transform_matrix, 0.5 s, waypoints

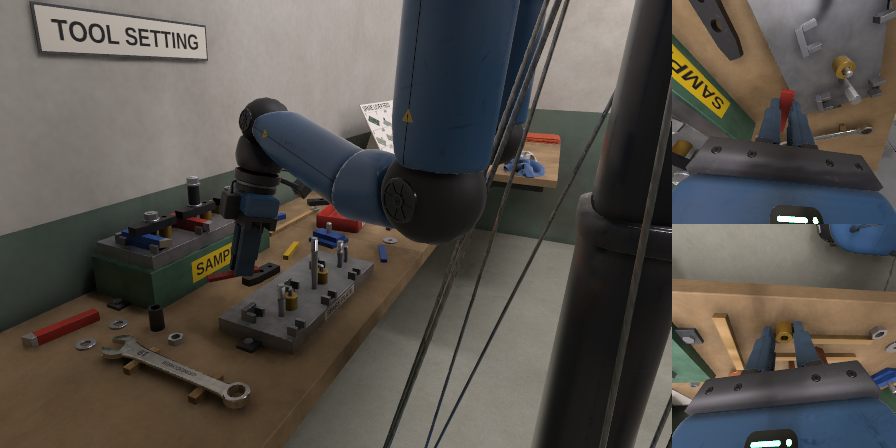R 248 -507 23, 25 7 -97, -26 97 0, 29. L 395 116 79, 12 17 -98, -83 56 0, 15. Base. Camera -16 622 375, 41 -85 -33, -89 -45 3
right matrix: -0.934 -0.259 0.246 0.248 -0.249 0.966 0.069 -0.507 -0.255 0.004 -0.967 0.023; gripper: 0.029
left matrix: -0.549 -0.827 0.121 0.395 -0.808 0.563 0.173 0.116 -0.211 -0.002 -0.977 0.079; gripper: 0.015
base: 0.000 0.000 0.000

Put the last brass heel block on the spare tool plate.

right matrix: -0.934 -0.252 0.252 0.249 -0.246 0.968 0.057 -0.507 -0.258 -0.009 -0.966 0.023; gripper: 0.013
left matrix: -0.864 -0.466 0.188 0.339 -0.456 0.885 0.098 0.101 -0.212 -0.001 -0.977 0.087; gripper: 0.010
